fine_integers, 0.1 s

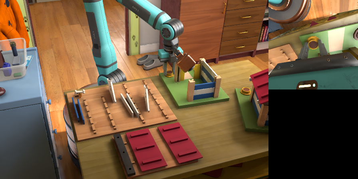R 431 148 38, -1 1 -100, 25 97 1, 33. Camera 1525 -630 839, -73 39 -56, 47 88 -1
43105,14770,3812,-3914,-31091,-110,3282

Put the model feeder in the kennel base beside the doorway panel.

43098,14828,3716,-3912,-31094,-119,4682
